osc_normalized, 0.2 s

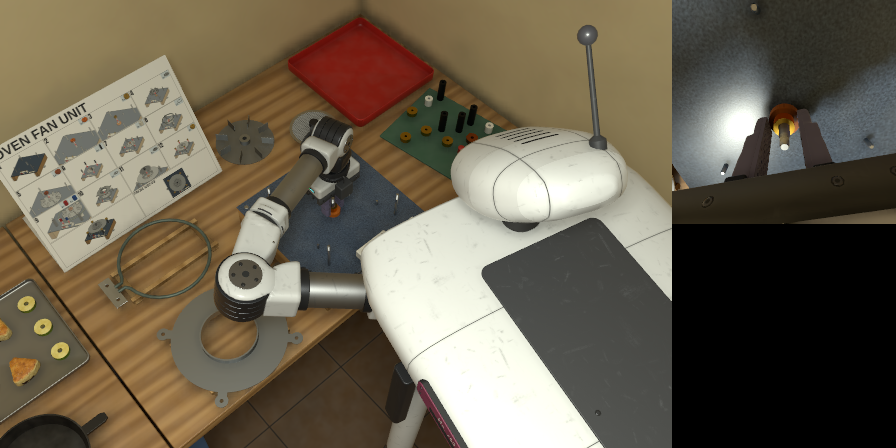R 602 55 86, 1 0 -100, 26 -96 1, 28. Base. Camera -189 450 1311, 50 -26 -83, -45 -89 0

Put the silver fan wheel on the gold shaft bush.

[0.003, -0.002, 0.086, 0.000, 0.000, 0.000, 0.50, 0.000, 0.000, 0.000]
